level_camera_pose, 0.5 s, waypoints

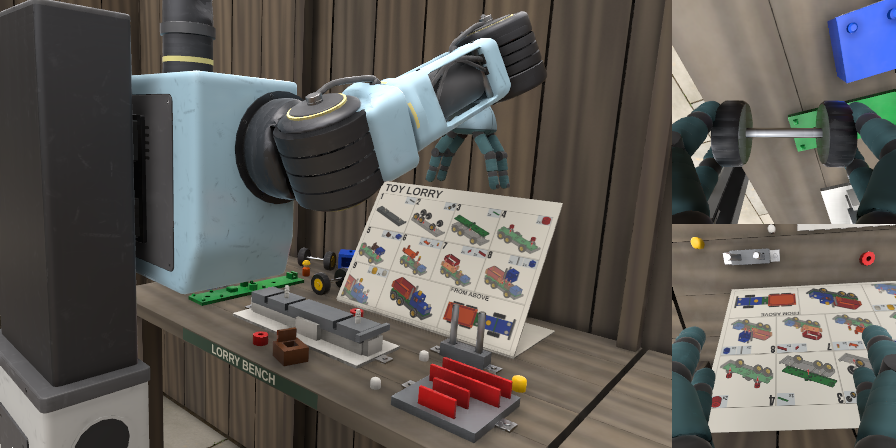R 241 83 986, 0 100 0, -71 0 71, 112, tips 19 -66 131, 19 66 131, -19 66 131, -19 -66 131. L -323 300 1161, -1 100 1, 88 1 48, 90, tips 19 53 132, 19 -53 132, -19 -53 132, -19 53 132. Base. Camera 389, 1 18 98, 100 -4 0
R560521497500600500429500571112t500500500i500500500m500500500r500500500 L419575540499600501588501548090t500500500i500500500m500500500r500500500 B500500500

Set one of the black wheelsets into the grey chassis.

L468565516500600500570500572075t500480501i500533500m500533500r500467500
